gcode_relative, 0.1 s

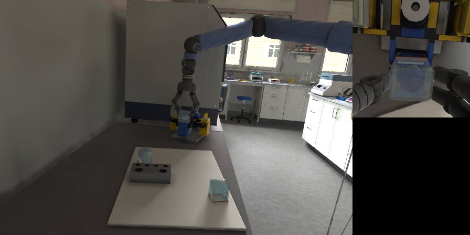R 802 -560 173, 0 0 -100, -90 43 0, 50, tips 0 -37 176, 15 36 178, -15 36 178. Base. Camera 934 781 463, -6 -97 -24, -100 5 7

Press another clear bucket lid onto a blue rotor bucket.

G91 G1 X0.0 Y-0.2 Z-1.3 A0.0 B0.0 C0.0 S35.6
